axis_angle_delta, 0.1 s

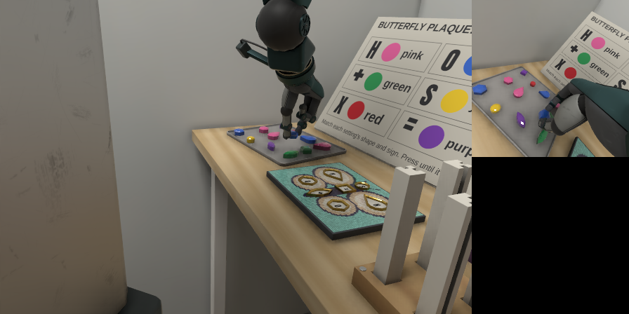R 507 -84 50, 10 18 -98, 87 -49 0, 9, tips 15 29 124, 16 62 125, 6 45 65. Base. Camera -175 -226 262, 87 33 -37, 37 -93 3

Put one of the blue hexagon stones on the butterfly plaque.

position: -5.4 -2.3 0.7; rotation: 0.15 -0.07 -0.99 6.1; gripper: 0.0; thumb: 0.0 0.5 -0.1; index: 0.0 -0.6 -0.2; middle: 0.0 0.0 0.2
base: 0.0 0.0 0.0
